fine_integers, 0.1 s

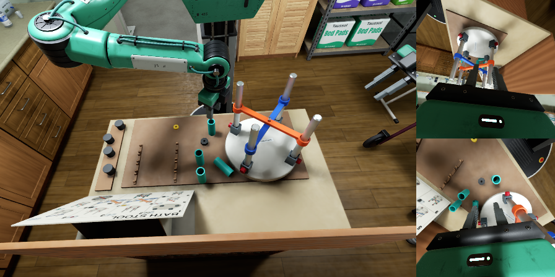R 464 -79 238, -5 -6 -100, -79 61 1, 37. L 515 398 315, 8 -63 -77, 99 13 0, 32. Base. Camera 916 -107 766, -54 0 -84, 8 100 -5
46432,-7931,23834,13578,-27565,430,3697,51472,39770,31476,16888,19216,-6039,3231,0,0,0

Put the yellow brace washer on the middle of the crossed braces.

43406,-12320,19841,14005,-27523,311,3697,51476,39771,31453,16891,19222,-6033,3231,5,8,0
